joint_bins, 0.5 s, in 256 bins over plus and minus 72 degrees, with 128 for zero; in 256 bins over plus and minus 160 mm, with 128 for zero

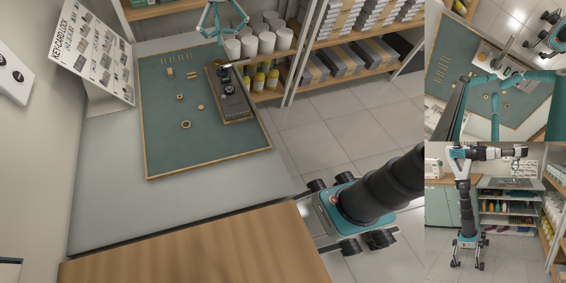R joints 96 74 -92 76 -90 92 91, 518 -527 1035, 1 0 -100, 0 100 0, 8, tips 0 -1 200, 14 8 145, -13 8 146. Torso joints 412. Base. Camera 673 123 1466, -7 -53 -84, -97 24 -7

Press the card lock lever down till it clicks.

done
